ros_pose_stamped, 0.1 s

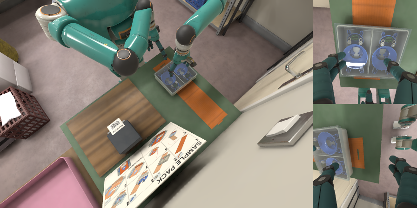R 271 95 75, 31 0 -95, -95 1 -31, 120, tips 0 -71 145, 12 65 147, -12 66 147. L 433 110 81, 1 0 -100, 0 -100 0, 90, tips 0 54 145, 12 -53 147, -12 -53 147. Base. Camera 690 -235 759, -26 18 -95, 65 76 -4
right_pose: {position: {x: 0.2708, y: 0.0948, z: 0.0747}, orientation: {x: -0.697, y: 0.700, z: -0.110, w: 0.112}}
right_gripper: {position: 0.1197}
right_thumb: {thumb_x: 0.0000, thumb_y: -0.0714, thumb_z: 0.1454}
right_index: {index_x: 0.0115, index_y: 0.0650, index_z: 0.1467}
right_middle: {middle_x: -0.0115, middle_y: 0.0658, middle_z: 0.1468}
left_pose: {position: {x: 0.4334, y: 0.1103, z: 0.0807}, orientation: {x: -1.000, y: -0.001, z: -0.004, w: 0.001}}
left_gripper: {position: 0.0898}
left_thumb: {thumb_x: 0.0000, thumb_y: 0.0539, thumb_z: 0.1454}
left_index: {index_x: 0.0115, index_y: -0.0530, index_z: 0.1470}
left_middle: {middle_x: -0.0115, middle_y: -0.0530, middle_z: 0.1470}
base: {forward: 0.0000, left: 0.0000, turn_left: 0.000}

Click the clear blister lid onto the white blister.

right_pose: {position: {x: 0.2748, y: 0.0944, z: 0.0676}, orientation: {x: -0.695, y: 0.698, z: -0.122, w: 0.122}}
right_gripper: {position: 0.1052}
right_thumb: {thumb_x: 0.0000, thumb_y: -0.0659, thumb_z: 0.1454}
right_index: {index_x: 0.0115, index_y: 0.0526, index_z: 0.1467}
right_middle: {middle_x: -0.0115, middle_y: 0.0541, middle_z: 0.1468}
left_pose: {position: {x: 0.4333, y: 0.0974, z: 0.0662}, orientation: {x: -1.000, y: -0.002, z: -0.006, w: -0.001}}
left_gripper: {position: 0.0900}
left_thumb: {thumb_x: 0.0000, thumb_y: 0.0537, thumb_z: 0.1457}
left_index: {index_x: 0.0115, index_y: -0.0533, index_z: 0.1470}
left_middle: {middle_x: -0.0115, middle_y: -0.0534, middle_z: 0.1470}
